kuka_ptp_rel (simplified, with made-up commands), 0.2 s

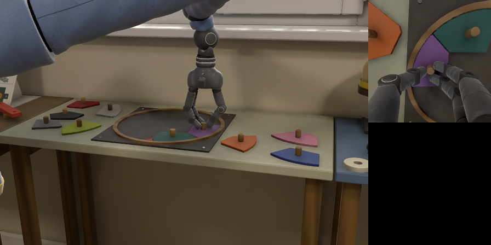R joints 112 34 -118 97 -73 18 34, 804 -216 32, -4 0 -100, -45 89 2, 9, tips 0 -18 176, 15 17 179, -15 10 177. Torso joints 593. Base. Camera -231 -1037 455, 72 63 -31, 65 -76 -2

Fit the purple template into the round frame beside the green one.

PTP_REL {A1 0.53, A2 -0.10, A3 -0.13, A4 -0.08, A5 -0.13, A6 0.49, A7 -0.07}
GRIP(20.7)
SET_thumb({thumb_x 0.0, thumb_y -5.9, thumb_z 0.0})
SET_index({index_x 0.0, index_y 5.2, index_z -0.5})
SET_middle({middle_x 0.0, middle_y 7.7, middle_z 0.0})
